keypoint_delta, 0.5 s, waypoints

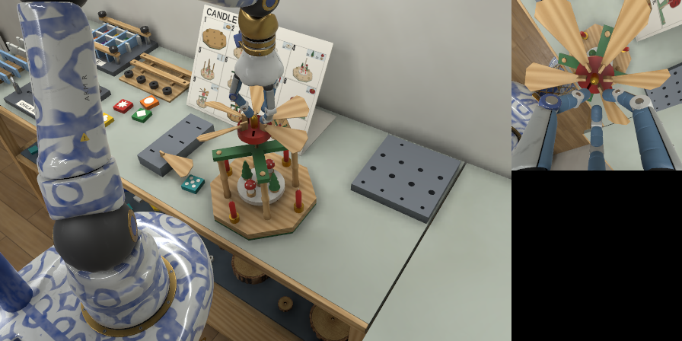R -38 594 729, -6 100 2, 99 6 -8, 22, tips 0 -20 147, 16 9 146, -16 9 146. Base. Camera 879, -6 72 69, 100 8 0

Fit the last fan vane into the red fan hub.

R423482505486499503514500499t500494500i506503500m494504500 B500500500
